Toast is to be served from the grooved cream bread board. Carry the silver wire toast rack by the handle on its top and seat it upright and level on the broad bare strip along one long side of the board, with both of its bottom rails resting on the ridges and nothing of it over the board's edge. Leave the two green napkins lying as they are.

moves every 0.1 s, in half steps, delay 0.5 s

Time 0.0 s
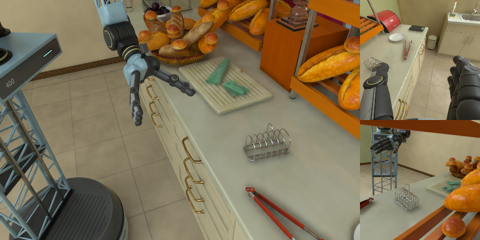C539 R480618415550547428417504444152t500408676i530590678m500590678r470590678e412480502

hold
R506500501502500500500t500503500i500497500m500497500r500497500
R517500503504502499500t500507500i500493500m500493500r500493500
R534502506506504501500t500510500i500490500m500490500r500490500
R548504509511506502500t500511500i500489500m500489500r500489500
R569504512514508501500t500509499i500489499m500489499r500489499
R586504515518510501500t500508499i500489499m500489499r500489499
R599506519523510502500t500506500i500490500m500490500r500490500
R604506522525510502500t500506500i500490500m500490500r500490500
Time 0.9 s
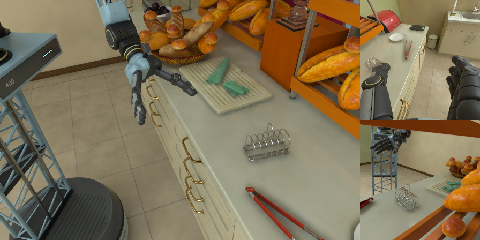C539 R484618416550549428416505446146t500414677i530583679m500583679r470583679e412480502

R606504521525510502500t500507500i500489500m500489500r500489500
R607504519524510500500t500508500i500488500m500488500r500488500
R607506519524510500500t500509499i500488500m500488500r500488500
R607506519525512502500t500509499i500488500m500488500r500488500
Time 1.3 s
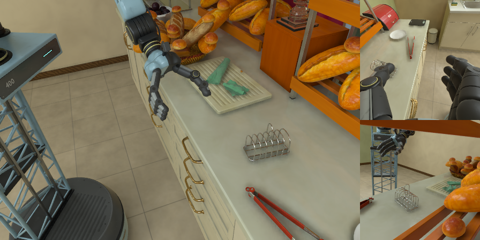C539 R503620420543559432412511454120t500425676i530568678m500568678r470568678e416482500

R606506521525510502500t500509500i500488500m500488500r500488500
R605508520527510501500t500510500i500488500m500488500r500488500
R605512518526510499500t500511500i500488500m500488500r500488500
R604520516524510500500t500511500i500488500m500488500r500488500
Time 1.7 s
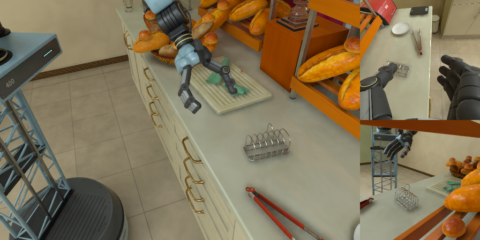C539 R522621424539569439409517462101t500432676i530556678m500556678r470556678e425483486

R595538509520508500500t500510500i500488500m500488500r500488500
R584556503518506501500t500510500i500495500m500495500r500495500
R562566495512504500500t500511500i500495500m500495500r500495500
R539564491t500512500
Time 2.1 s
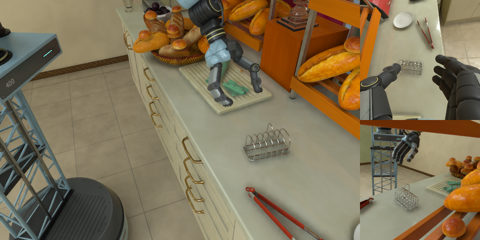C539 R544623429533579448406522474077t500442676i530542678m500542678r470542678e436490468

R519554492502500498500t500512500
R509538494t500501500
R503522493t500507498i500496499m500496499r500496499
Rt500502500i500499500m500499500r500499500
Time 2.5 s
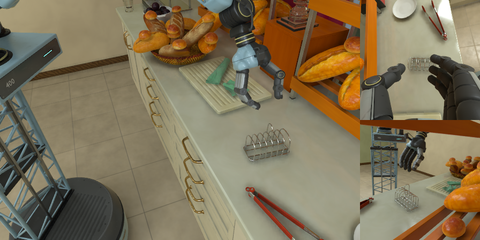C539 R562633430529585457404523482056t500454676i530533678m500533678r470533678e447506457

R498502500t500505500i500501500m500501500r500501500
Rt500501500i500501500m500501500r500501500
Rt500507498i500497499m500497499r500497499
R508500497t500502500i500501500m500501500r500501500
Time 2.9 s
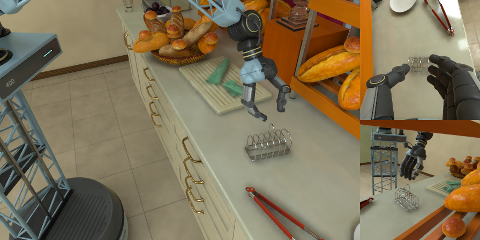C539 R565641429529586457405524482045t500462676i530530678m500530678r470530678e451513456

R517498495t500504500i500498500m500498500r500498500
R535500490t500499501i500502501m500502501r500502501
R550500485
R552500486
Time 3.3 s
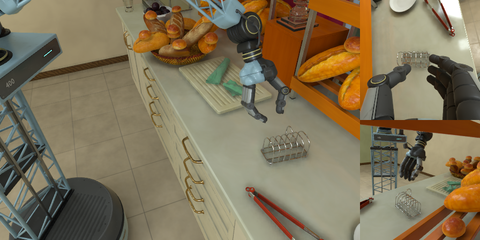C539 R565641429530586457405524482040t500466675i530530678m500530678r470530678e451513456

R541500489
R523500494
R509498496500500498500
hold
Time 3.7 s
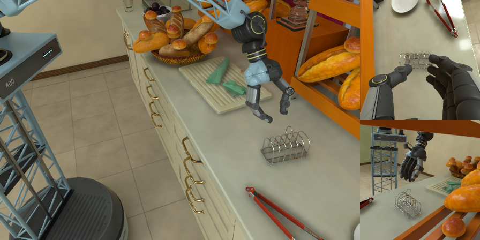C539 R571641427529586457405524482038t500468675i530530678m500530678r470530678e454519453

hold
R500500500i500499500m500499500r500499500
R502506498t500503500i500496500m500496500r500496500
R504512497t500507500i500492500m500492500r500492500
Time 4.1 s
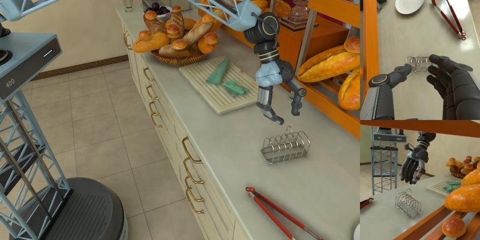C539 R577641425529586457405524482039t500467676i530530678m500530678r470530678e456525451

R507520495t500510500i500490500m500490500r500490500
R509526492t500511500i500495500m500495500r500495500
R510530490t500504500i500494500m500494500r500494500
R510530490t500504500
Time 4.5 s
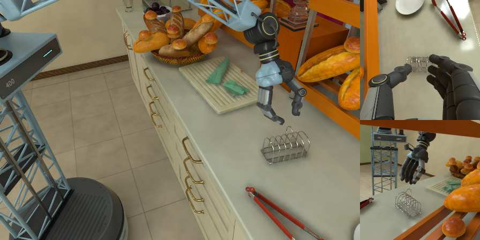C539 R577642425530585457405524482038t500468676i530529678m500529678r470529678e456525451

R510528490i500498499m500498499r500498499
R508528490t500505499i500497499m500497499r500497499
R507524493t500502500i500499500m500499500r500499500
R505516495t500501499i500499500m500499500r500499500
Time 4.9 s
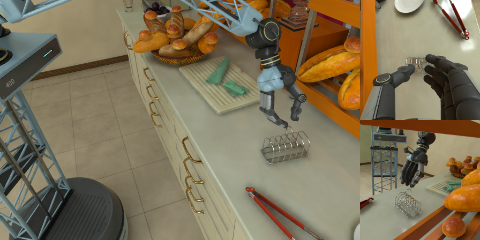C539 R579647424529585457405524482020t500478676i530521678m500521678r470521678e458530451

R504506497t500500501
R502502498
hold
hold
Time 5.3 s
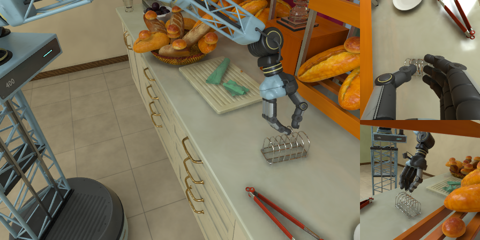C539 R581652422529585457405524482014t500481675i530518678m500518678r470518678e460536450

Rt500505499m500497500
Rt500506499
hold
Rt500506499m500497500
Rm500497500
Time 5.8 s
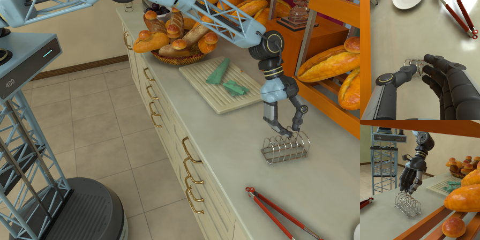C539 R581654421530585457405524482014t500481676i530517678m500517678r470517678e460537449

Rm500496500
Rt500503500m500496499
Rt500501500m500496499
Rt500501500
hold
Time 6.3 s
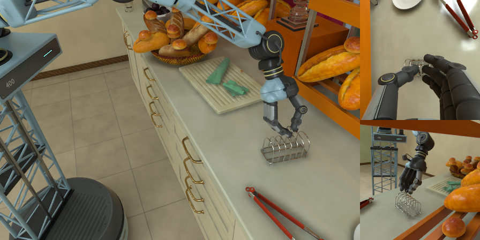C539 R581653421530585457405524482004t500487675i530517678m500514678r470517678e460537449

hold
R500492500
R498482500
R498468500
R498460502m500497499
R499452504m500495498
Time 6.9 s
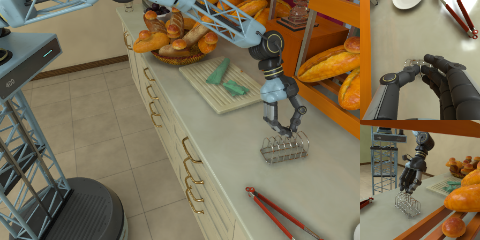C539 R581653421530585457405524482000t500489675i530517678m500510677r470517678e460537449

R497454505m500494497
R495464505
R496476503t500501500m500495498
R498488502
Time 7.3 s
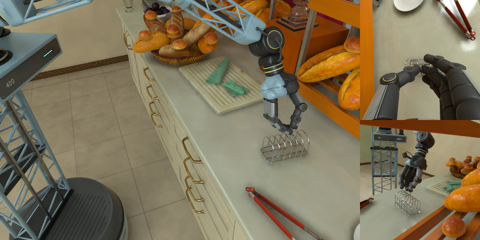C539 R581648422530585457405524482000t500489675i530517678m500510677r470517678e459533449

hold
hold
R499498504500498500500
R495498507498496500500
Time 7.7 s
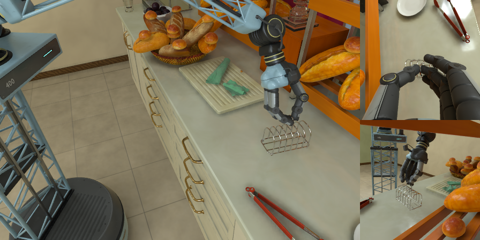C539 R581641423530585457405524482000t500489675i530517678m500508677r470517678e457528449

R492498514496492501500
R487498519496488503500
R483496528494484503500
R478498535492480503500
